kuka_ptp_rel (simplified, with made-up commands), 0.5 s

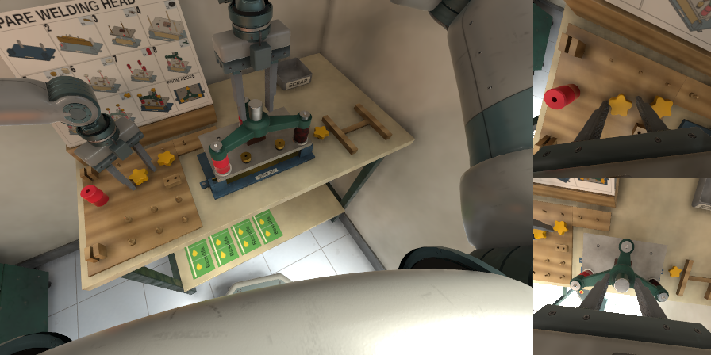R joints 100 26 -86 111 102 -94 71, 523 -69 196, 0 0 -100, 25 -97 0, 57. L joints 105 48 -123 118 88 -66 114, 521 271 15, 0 0 -100, 72 -70 0, 63. Torso joints 688. Base. Camera 124 -13 548, 51 -11 -85, -20 -98 0

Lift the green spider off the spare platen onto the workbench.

R: PTP_REL {A1 -0.03, A2 -0.03, A3 -0.03, A4 -0.08, A5 0.00, A6 -0.04, A7 -0.06}
R: GRIP(17.1)
